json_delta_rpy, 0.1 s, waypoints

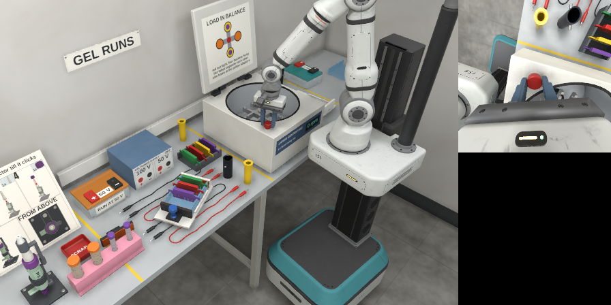R 265 -229 208, 0 0 -100, 46 -89 0, 30. Base. Camera 1206 674 1117, -49 -60 -63, -77 64 0

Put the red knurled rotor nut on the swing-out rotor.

{"arm": {"position": {"x": -2.5, "y": -3.1, "z": 10.8}, "rotation": {"roll": -0.4, "pitch": 0.9, "yaw": 0.1}, "grip": 0.00}}
